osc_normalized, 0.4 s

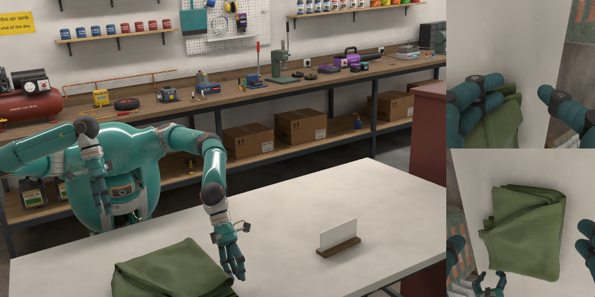R 582 -118 271, 35 0 -94, -94 -1 -35, 118, tips 0 -68 145, 12 67 147, -12 67 147. L 797 172 73, 53 0 -85, 85 1 53, 35, tips 0 27 145, 12 -25 146, -12 -26 146. Base. Camera 1666 -223 781, -86 38 -33, 43 90 -8

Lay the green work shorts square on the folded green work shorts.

[0.000, 0.000, 0.000, 0.000, 0.000, 0.000, -0.87, 0.000, 0.000, 0.000, 0.000, 0.000, 0.000, 0.000, 0.000, 0.000, 0.025, -0.061, -0.003, 0.000, 0.000, 0.000, 0.44, 0.000, 0.000, 0.000, 0.000, 0.000, 0.000, 0.000, 0.000, 0.000, 0.000, 0.000, 0.000]
